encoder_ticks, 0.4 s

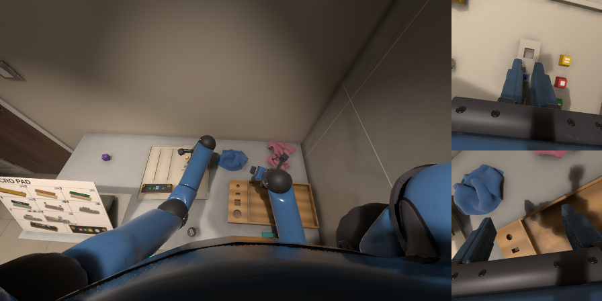R joints -6 -23 140 -8 -88 -145, 384 -214 162, 49 -8 -87, -47 -86 -18, 94. L joints -24 23 67 -28 -98 -75, 543 119 38, 6 48 -88, 99 -13 0, 16. Torso joints 708. Base. Camera 99 -10 840, 53 -7 -84, -14 -99 0
1978,1792,3638,1958,1046,403,94,1771,2309,2806,1732,937,1200,16,708,0,0,2048

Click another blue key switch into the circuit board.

1978,1792,3637,1958,1046,403,94,1771,2310,2804,1732,938,1200,2,708,0,0,2048
